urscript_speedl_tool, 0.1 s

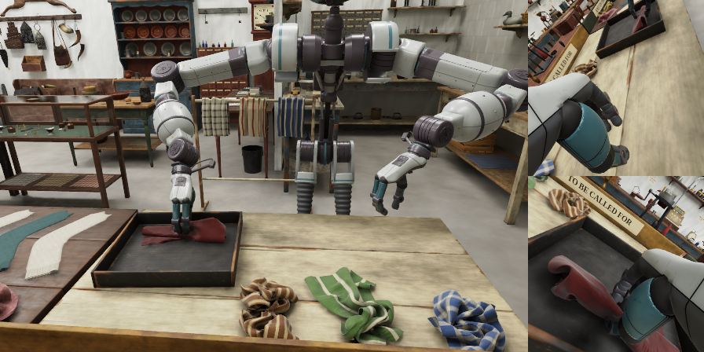R -264 563 1012, 0 99 -17, -1 -17 -99, 20, tips 22 39 153, 30 82 154, 6 78 154. L 372 478 971, 0 100 -1, 91 0 41, 35, tips 22 -30 153, 30 -85 155, 6 -86 155. Base. Camera 1402, -1 36 93, 100 2 0

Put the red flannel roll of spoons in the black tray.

speedl(in_tool([0.003, 0.009, -0.042, 0.00, 0.00, 0.00]), a=5) # right
rq_move(210) # right
set_thumb([0.000, 0.000, 0.000]) # right
set_index([0.000, 0.000, 0.000]) # right
set_middle([0.000, 0.000, 0.000]) # right
speedl(in_tool([0.000, 0.000, 0.000, 0.00, 0.00, 0.00]), a=5) # left
rq_move(180) # left
set_thumb([0.000, 0.000, 0.000]) # left
set_index([0.000, 0.000, 0.000]) # left
set_middle([0.000, 0.000, 0.000]) # left
set_base([0.000, 0.000, 0.00])
